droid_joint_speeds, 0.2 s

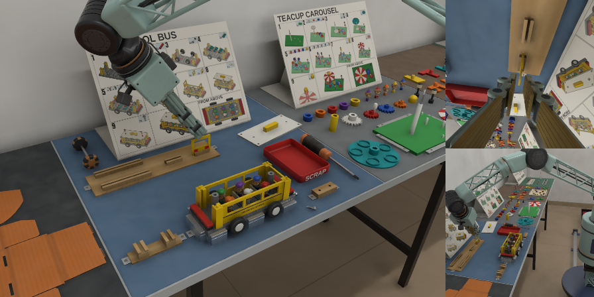R joints 51 59 60 -27 85 -45, 471 -796 87, -57 -2 -82, 3 -100 0, 16. Torso joints 22. Base. Camera 860 -19 579, -44 -72 -54, -86 51 2

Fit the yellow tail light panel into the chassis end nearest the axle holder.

[0.00, 0.04, 0.01, 0.00, -0.04, 0.02, 0.91, 0.000, 0.000, 0.000, 0.00]
